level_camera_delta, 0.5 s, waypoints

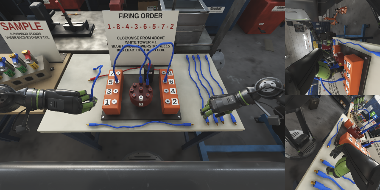R 320 517 219, 1 100 1, -100 1 0, 40, tips 15 19 124, 24 74 125, 6 74 125, -10 40 66, -21 39 59. L -201 395 232, 37 65 66, -90 7 44, 8, tips 16 -34 124, 25 -56 125, 6 -57 125, -11 -43 56, -22 -41 51. Base. Head 0 57. Camera 1429, 0 84 54, 100 0 0

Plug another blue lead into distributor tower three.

R500500500500500500500t500500500i500501500m500500500r500500500l500500500 L593469558534500485492t508455473i493524488m498522486r500500500l501501501 B500500500
